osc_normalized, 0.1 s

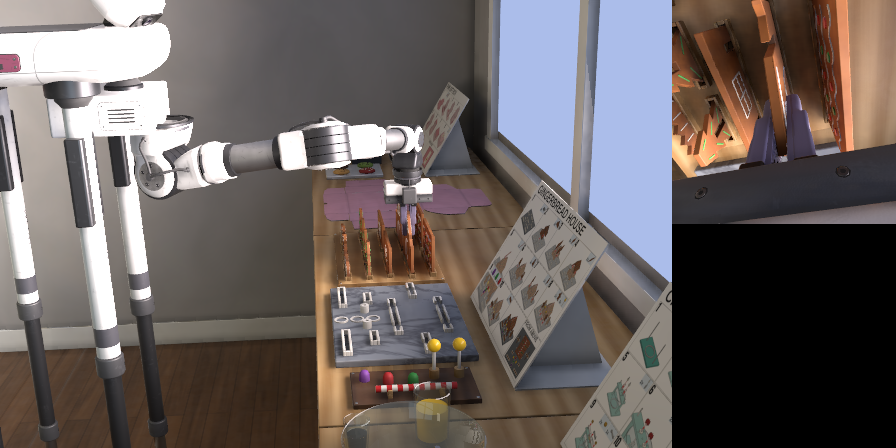R 766 199 904, 0 0 -100, 100 2 0, 7. Base. Camera 589 -1731 1529, 0 95 -30, 100 -1 -4

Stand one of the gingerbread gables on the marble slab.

[0.016, -0.099, 0.057, 0.001, 0.014, 0.000, 0.93, 0.000, 0.000, 0.000]
